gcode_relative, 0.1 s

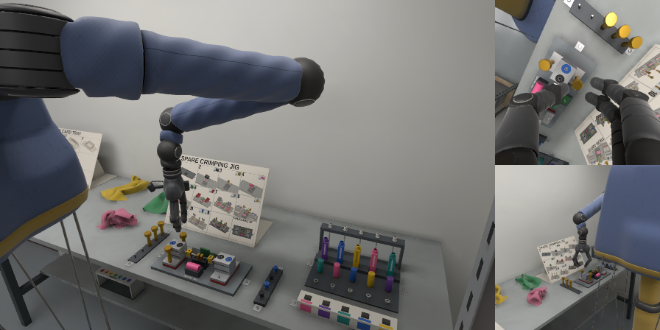R 486 -148 940, 1 0 -100, 87 50 0, 33, tips 0 -27 177, 15 32 179, -15 25 178. Base. Camera -276 -783 1543, 83 40 -38, 42 -91 -3

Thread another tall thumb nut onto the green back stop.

G91 G1 X-0.4 Y9.4 Z4.9 A-0.2 B-0.2 C11.6 S28.7
